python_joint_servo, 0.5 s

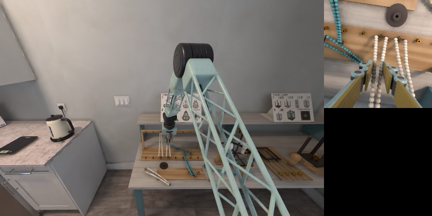R joints -11 46 105 -12 15 23, 869 140 153, 26 -1 -97, 1 100 -1, 29. Torso joints 166. Base. Camera 72 209 881, 91 -1 -42, -1 -100 0
arm.servo_j([-0.187, 0.797, 1.833, -0.213, 0.263, 0.395])
arm.gripper.move(0.029)
torso.move(0.166)
base.move(0.000, 0.000, 0.000)

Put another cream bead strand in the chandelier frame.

arm.servo_j([-0.187, 0.771, 1.829, -0.192, 0.293, 0.373])
arm.gripper.move(0.000)
